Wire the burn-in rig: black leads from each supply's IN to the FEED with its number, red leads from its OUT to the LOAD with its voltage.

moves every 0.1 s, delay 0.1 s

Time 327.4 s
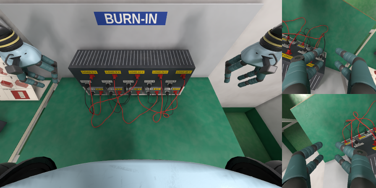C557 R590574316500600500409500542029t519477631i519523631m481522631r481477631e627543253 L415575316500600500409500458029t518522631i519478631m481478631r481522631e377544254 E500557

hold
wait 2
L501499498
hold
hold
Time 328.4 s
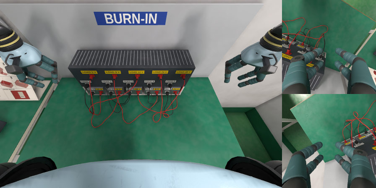C557 R590574316500600500409500542029t519477631i519523631m481522631r481477631e627543253 L415574316500600499409500458029t518522631i519478631m481478631r481522631e377544254 E500557

hold
hold
hold
hold
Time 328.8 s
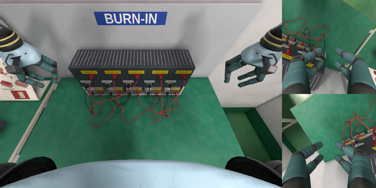C557 R590574316500600500409500542029t519477631i519523631m481522631r481477631e627543253 L415574316500600499409500458029t518522631i519478631m481478631r481522631e377544254 E500557

done
